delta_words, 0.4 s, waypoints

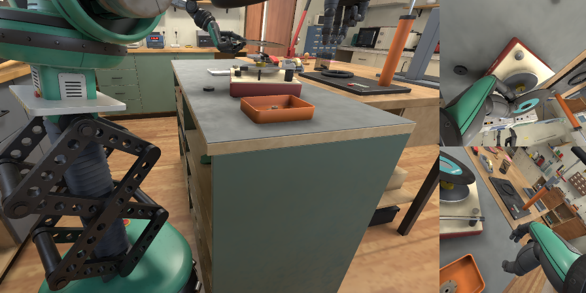R 275 12 598, -1 100 1, 70 0 71, 51, tips 15 14 124, 23 80 125, 6 80 125, -10 40 66, -22 39 60. L 87 36 916, 96 0 -29, 4 -99 14, 0, tips 15 -40 125, 20 -52 126, 5 -52 125, -10 -43 56, -22 -42 51. Base. Camera 1057, 1 47 88, 100 -1 0

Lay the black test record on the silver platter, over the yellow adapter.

R right 0 open 1t500500500i500500500m500500500r500500501l500500500 L right 1 down 12 away 2 tipaway 3 cw 2t501478491i499516493m500505498r500500500l500500500 B500500500
